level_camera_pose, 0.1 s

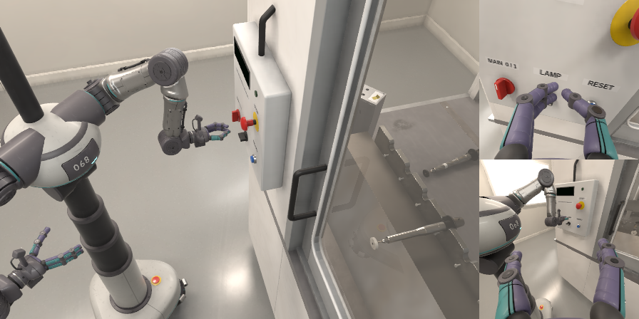R -386 755 435, 52 10 85, 85 -6 -52, 83, tips 0 -50 96, 8 49 97, -8 49 97. L -54 868 873, 93 10 36, 37 -9 -93, 4, tips 0 8 96, 8 -6 97, -8 -7 97. Camera 2036, -1 75 66, 100 2 0
R403689359552510585585494448083t500500500i500500500m500500500 L487717468593510536537491407004t500500500i500500500m500500500

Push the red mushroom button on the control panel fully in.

L487708460594510532533495406004
